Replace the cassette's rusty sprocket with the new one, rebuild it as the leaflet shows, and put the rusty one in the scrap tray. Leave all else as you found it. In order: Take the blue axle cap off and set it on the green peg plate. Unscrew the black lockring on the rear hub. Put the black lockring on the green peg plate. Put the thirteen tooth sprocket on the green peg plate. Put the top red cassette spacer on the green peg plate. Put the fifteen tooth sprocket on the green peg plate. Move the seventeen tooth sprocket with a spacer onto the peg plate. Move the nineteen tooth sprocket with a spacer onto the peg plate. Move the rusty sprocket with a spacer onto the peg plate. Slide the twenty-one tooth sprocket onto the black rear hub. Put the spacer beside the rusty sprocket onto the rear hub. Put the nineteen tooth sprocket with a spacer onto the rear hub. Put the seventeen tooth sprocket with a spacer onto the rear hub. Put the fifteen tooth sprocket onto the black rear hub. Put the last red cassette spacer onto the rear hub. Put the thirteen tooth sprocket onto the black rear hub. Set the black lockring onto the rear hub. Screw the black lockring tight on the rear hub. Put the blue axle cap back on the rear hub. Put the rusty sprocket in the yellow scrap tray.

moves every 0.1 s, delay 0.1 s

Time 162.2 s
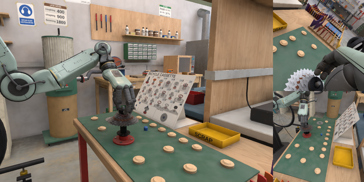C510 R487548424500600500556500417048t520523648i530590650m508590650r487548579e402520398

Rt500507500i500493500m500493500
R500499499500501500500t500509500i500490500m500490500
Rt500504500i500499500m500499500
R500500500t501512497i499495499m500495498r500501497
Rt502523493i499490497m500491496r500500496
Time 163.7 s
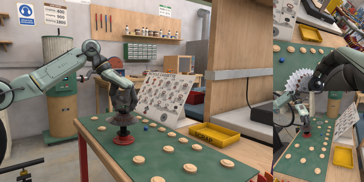C510 R487548424499600500600501494031t521532648i531582649m508581649r487550568e388526384

R500500499501466499500t500519495r500501499
R500501499500466500500
R501501499500466500500i498491498
R501500499501465500500
R500501500501465501500
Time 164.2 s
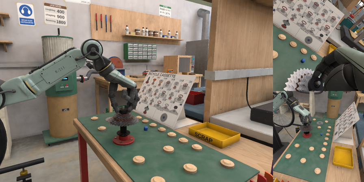C510 R487548423500600499582500557031t521532648i531582650m508581649r487551567e390526380

R501501500500464501500i499490498
R501501499500462501500
R501501500501461501500
R501501500501458501500
R501501500500456501500
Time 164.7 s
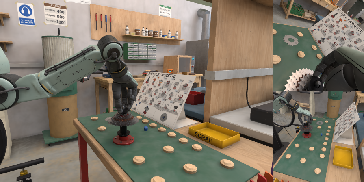C510 R488548423501600500522500598031t520532648i531582650m508581649r487551567e407521380

R501501500500456501500
R501501500500463501500
R500501500500474501500t500517496m500492498
R500500500500485501500t500508498i499495499m500496499
R500501500499494501500t500500499i500501500m500499500
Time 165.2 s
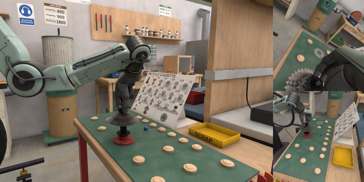C510 R488548424500600501464499593031t520532648i531582650m508582649r487551567e422513382

R500501500499500500500t500499500m500501500
R500501500500504500500i500501500
R500501499500509501500t500499500m500501500
R500500499500514500500i500502500m500502500
R499500500500523500500t500495500i500505500m500505500r500499501
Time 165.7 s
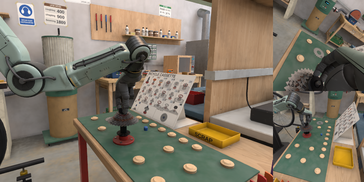C510 R488548423500600500475500597036t520530648i531585650m508584650r487551567e419515382

R499500500500534500500t499494501i499507500m500507500r500498506
R499500500500541500500t499494500i500504500m500504500r500497508
R498500500500543499500i500501500r500498508
R498500500500541499500i500499500r500500506
R499500500500539499500
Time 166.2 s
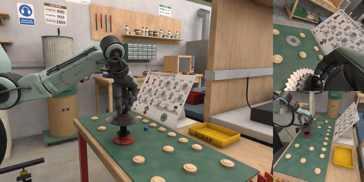C510 R488548423499600500541500591048t520523648i531591650m508590650r487548576e404522379

R500500501500537499500r500500502
R500500501500535500500
R499500501500534500500t500500501r500500501
R499500501499535499500
R499500501499534499500
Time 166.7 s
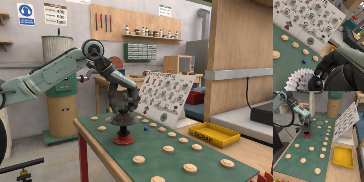C510 R487548423499600501593500537048t519522649i531590650m508590650r487549580e388527381

R500500501499534500500
R500500501499535500500
R500500502499536500500
R500501502499537500500
R500500501499538500500
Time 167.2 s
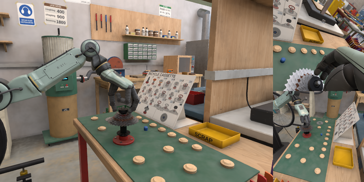C510 R487548424500600501595500469048t519523649i531590650m508590650r487549580e390526387

R500500501499540501500
R500500502499541501500
R500500502499534500500
R500499501499524501500t500501500i500499500
R500499500499514501500t500505500i500496500m500496500
